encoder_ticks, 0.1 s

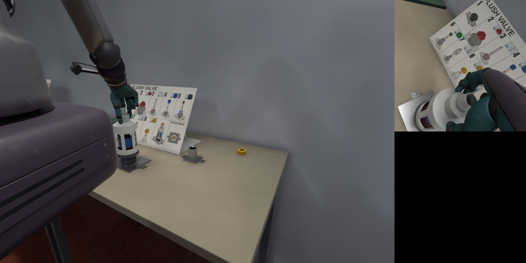R joints -35 40 -17 110 -43 -8 52, 535 194 1031, 0 -1 -100, 95 31 -1, 50, tips 15 14 124, 24 79 125, 6 80 125, -10 40 66, -21 39 59. Torso joints 852. Base. Camera -38 -246 1204, 91 26 -32, 28 -96 0
1649,2505,1859,3304,1562,1953,2637,50,15,14,124,24,79,125,6,80,125,-10,40,66,-21,39,59,852,0,0,2048

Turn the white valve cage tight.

1888,2500,2079,3283,1220,1920,2673,51,15,14,124,24,79,125,6,80,125,-10,40,66,-22,39,59,852,0,0,2048
